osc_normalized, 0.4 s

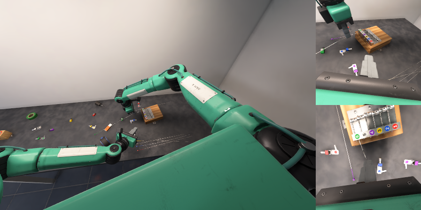R 629 -35 62, -3 -23 -97, -100 9 1, 0. L 460 -6 114, 65 -60 -47, -68 -73 0, 0. Base. Head -22 51. Camera 127 -27 751, 57 -24 -78, -38 -93 0

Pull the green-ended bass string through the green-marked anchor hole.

[0.017, -0.119, 0.006, -0.003, 0.003, -0.076, 0.99, 0.000, 0.000, 0.000, 0.000, 0.000, 0.000, 1.00, 0.000, 0.000, 0.000, 0.000, 0.000]
